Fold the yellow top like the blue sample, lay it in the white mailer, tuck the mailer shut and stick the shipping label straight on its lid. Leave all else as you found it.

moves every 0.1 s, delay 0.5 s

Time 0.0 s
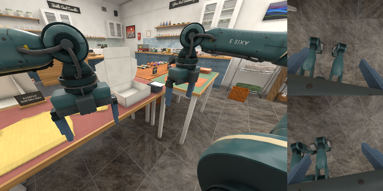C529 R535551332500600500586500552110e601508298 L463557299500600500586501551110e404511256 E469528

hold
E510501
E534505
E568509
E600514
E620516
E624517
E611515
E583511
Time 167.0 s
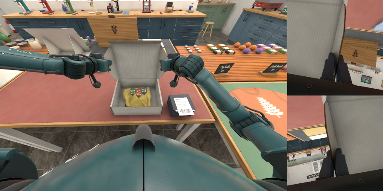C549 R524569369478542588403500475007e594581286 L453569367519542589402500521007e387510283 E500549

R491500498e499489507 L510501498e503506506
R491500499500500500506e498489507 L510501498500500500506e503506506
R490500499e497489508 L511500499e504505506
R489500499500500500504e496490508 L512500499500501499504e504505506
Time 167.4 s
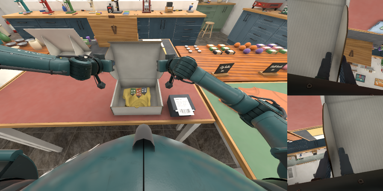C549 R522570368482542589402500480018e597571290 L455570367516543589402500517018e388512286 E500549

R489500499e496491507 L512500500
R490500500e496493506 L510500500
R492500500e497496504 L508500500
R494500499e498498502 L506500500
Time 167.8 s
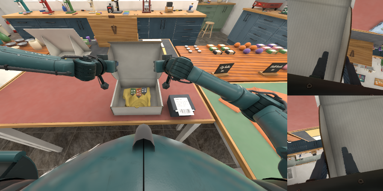C549 R519570367482542589402500480030e597566293 L459570366515542589401500517030e390515288 E500549

Re499499501 L504500500
R497500500
hold
hold
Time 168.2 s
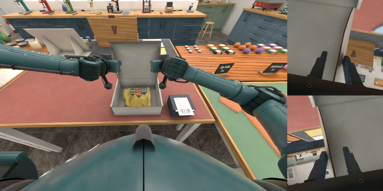C549 R515569367482543589402500480035e595563296 L463569366515542589401500517035e392515290 E500549

hold
R497501496500497501505 L503501496500503500504
R496502492500494501509 L504502493500505500508
R496503489500492501500 L504504490500508500500
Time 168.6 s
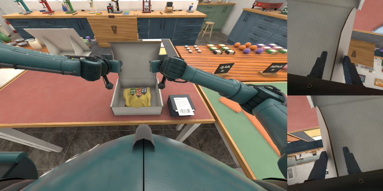C549 R515569367482543589402500480035e595563296 L463569366515542589401500517035e392515291 E500549

R496505487500490501500 L503505488500510500500
R497506485500489500500 L502507485500511500500e483512487
R498508484500488500500 L502508484500512500500e480518485
R498509484500487500500 L501509484500513500500
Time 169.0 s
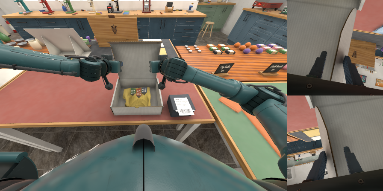C549 R514570366479542588403500477044e596563295 L464570364518542589402500520044e391516290 E500549

R499509484500487500503 L500509485500513500503
R500509484500488500500 L500510485500512500500
R501509485500488501500 L500510486500512500500
R501510486499489501500 L499511487499512500500
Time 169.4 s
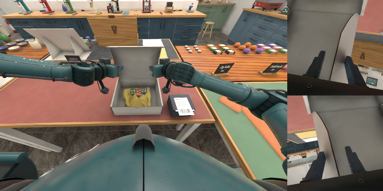C549 R513572360466542584407500463044e603563290 L465572358531542585406500534044e384520285 E500549

R501511487500490500500 L499511487499510500500
R500511488500491500500 L499511488500508500500
R501511490500493500500 L499511489500507501500
R501506494500496500500e506495495 L499507494500505501500
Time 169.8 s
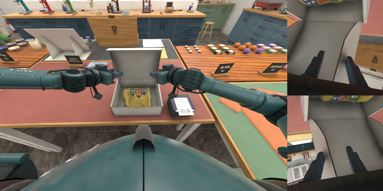C549 R514576353452541577415500447048e610563284 L465576352546542579414500550047e378525278 E500549

hold
hold
hold
R504499500500499499500 L498499501501501500500
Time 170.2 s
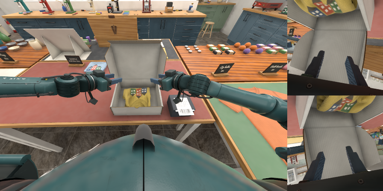C549 R514581348442542570423500437047e615562278 L464581347555542572421500561047e374528273 E500549

R509497498500497498507 L496497501502504500500
R513494496500496497500 L494495501503507500500
R517492495499494496511 L493493501504509501500
R521491494499492495500 L491491501506511502500
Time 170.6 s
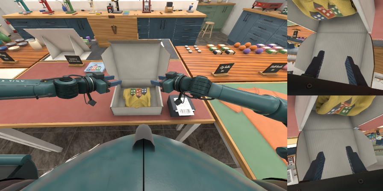C549 R514581347441542569424499435047e615561278 L464581346557542571422500563047e374528273 E500549

R525490494499491494508 L488491501506512503500
R525490495499490494500 L487491499506513503500
R523489497499489494507 L487491498506514503500
R519490499499489494500 L487492498505514504500
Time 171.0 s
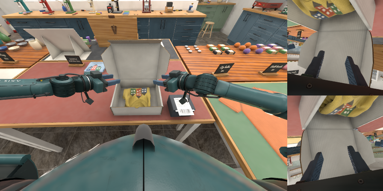C549 R519579346439545565428502431062e620554275 L462579347563540567428497569047e372528269 E500549

R517491500499488494507 L486493498505513505500
R516492501498488495500e502491497 L487493498505513505500e498503495
R516492502498488495506 L487495497504513505500e498505496
R515492503499488495500 L486496497503513505500e499504498
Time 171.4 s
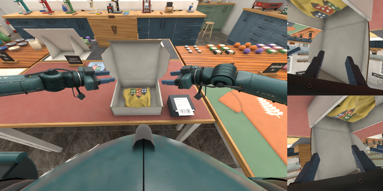C549 R530575344435551556439508421077e626544267 L457575346574536557443487581047e370528264 E500549

R514492504499487496506 L487495498503513505500e500503501
R513493504498487497500 L488496499503513506500e500504502
R512493504498488497504 L488497499503512506500e501503504
R511494504499488497500 L488498500502512506500
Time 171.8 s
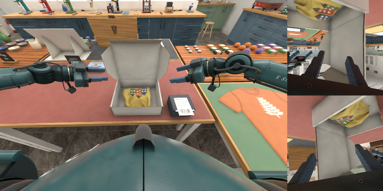C549 R537571344431558543454510412091e627540265 L451573345581538544462478590047e369528261 E500549

R510494505499488497500 L489498500501512506500
R507495505499487498500 L490498501501512507500
R505495505499487498504 L490498502501511507503
R503497504499488498500 L490498503500511507500
